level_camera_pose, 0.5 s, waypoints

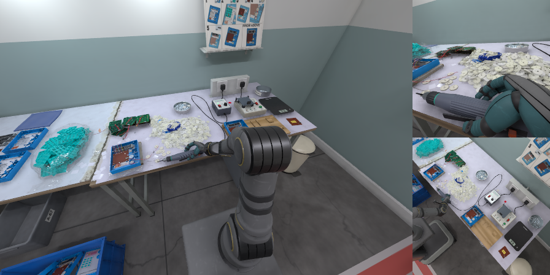R -93 554 434, -73 64 -23, -30 0 95, 40, tips 13 11 105, 20 63 105, 5 64 105. Base. Head -17 45. Camera 574, 0 71 71, 100 0 0
R477638358427564477470500595040t500500500i500500500m500500500 B500500500 E500500

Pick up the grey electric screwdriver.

R477638358428565476469500595019t501519496i499490498m500490497
